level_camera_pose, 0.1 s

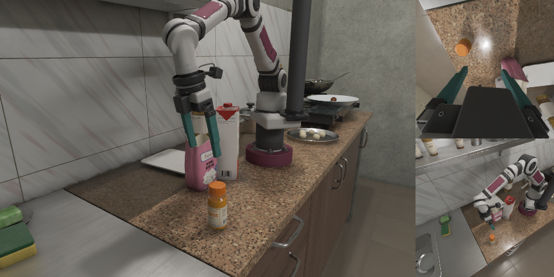R -12 199 613, 17 97 15, -63 -1 78, 80. Camera 1168, 0 28 96, 100 2 0
R497550403517597515437499578080

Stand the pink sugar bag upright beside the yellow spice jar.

R494547414518596523426498567080
